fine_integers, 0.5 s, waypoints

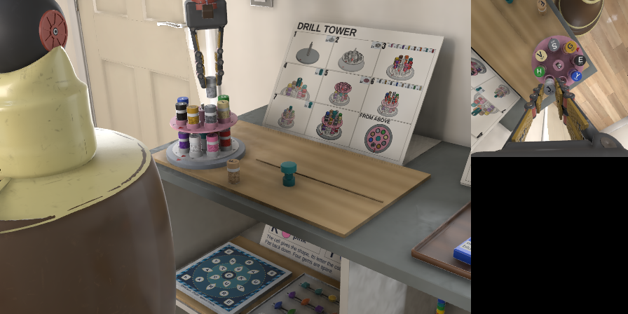R 592 251 184, 0 -1 -100, -81 59 0, 25. Base. Camera -297 -745 550, 64 66 -40, 71 -71 -5
59152,25072,18366,14223,-27957,79,2456,0,0,0

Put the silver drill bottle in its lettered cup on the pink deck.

59130,25099,14559,14241,-27990,80,1487,2,0,0
